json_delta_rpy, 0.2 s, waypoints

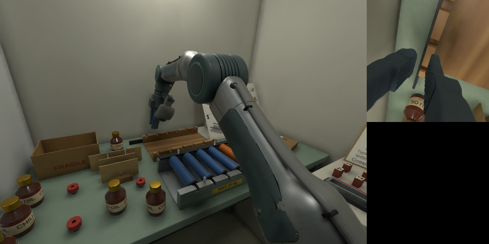R 771 -25 82, 17 17 -97, -99 3 -17, 16. Base. Camera 60 212 377, 82 -46 -34, -48 -88 3

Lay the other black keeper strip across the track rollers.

{"arm": {"position": {"x": -12.9, "y": 65.8, "z": -4.4}, "rotation": {"roll": 16.3, "pitch": 4.7, "yaw": 2.4}}, "base": {"forward": -0.1, "left": 0.0, "turn_left": 0.0}}
